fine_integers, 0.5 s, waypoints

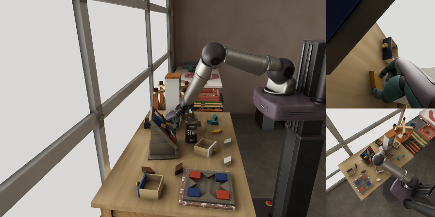R 570 -199 22, -15 -38 -91, 93 -37 1, 17, tips 15 23 125, 15 67 126, 7 44 74, -10 40 66, -21 39 60. Base. Camera 547 1082 628, 6 -93 -35, -100 -5 -4
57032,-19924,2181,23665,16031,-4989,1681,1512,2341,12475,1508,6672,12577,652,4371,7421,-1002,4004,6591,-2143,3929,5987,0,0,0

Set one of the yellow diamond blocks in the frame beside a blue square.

56966,-19424,4841,23878,16339,-4513,65,1612,3538,12168,1714,5438,12212,658,4380,6942,-1000,4002,6107,-2094,3930,5679,0,0,0
